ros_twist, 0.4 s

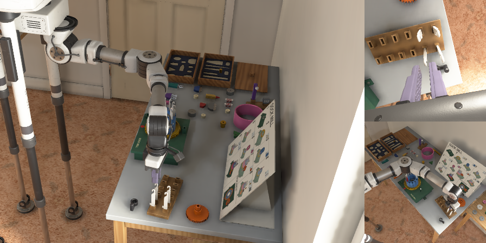R 704 -393 137, 0 0 -100, -10 -99 0, 15. Base. Camera 937 -1577 1272, -10 80 -59, 98 17 5

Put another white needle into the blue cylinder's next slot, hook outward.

twist: {linear: {x: 0.000, y: 0.000, z: -0.063}, angular: {x: 0.00, y: 0.00, z: 0.00}}
gripper: {position: 0.015}
cmd_vel: {linear: {x: 0.000, y: 0.000}, angular: {z: 0.000}}
